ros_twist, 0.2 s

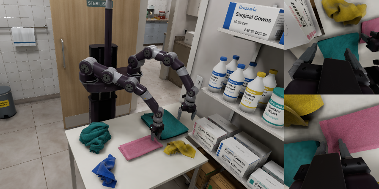R 465 174 840, 6 -1 -100, -4 -100 0, 45. L 517 382 1001, -1 -1 -100, -43 -90 1, 94. Base. Camera 1309 -578 1815, -72 50 -48, 52 85 10

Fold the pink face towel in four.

right_twist: {linear: {x: -0.001, y: 0.000, z: 0.003}, angular: {x: 0.00, y: 0.00, z: 0.00}}
right_gripper: {position: 0.045}
left_twist: {linear: {x: -0.002, y: -0.001, z: -0.032}, angular: {x: 0.00, y: 0.00, z: 0.00}}
left_gripper: {position: 0.094}
cmd_vel: {linear: {x: 0.000, y: 0.000}, angular: {z: 0.00}}
